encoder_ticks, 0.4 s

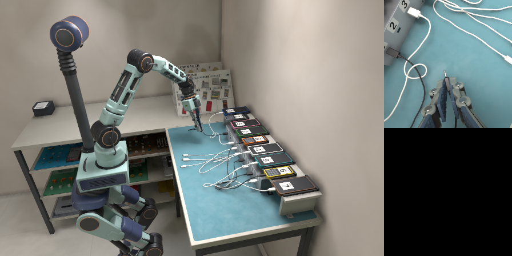R joints -24 33 13 95 -32 56 106, 520 214 102, 20 -26 -94, -79 -62 0, 8. Torso joints 292. Base. Camera 191 -1113 871, 18 85 -49, 97 -23 -4
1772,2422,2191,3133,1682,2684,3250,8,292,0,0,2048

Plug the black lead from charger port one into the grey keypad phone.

1851,2429,2258,3097,1646,2611,2920,0,292,0,0,2048
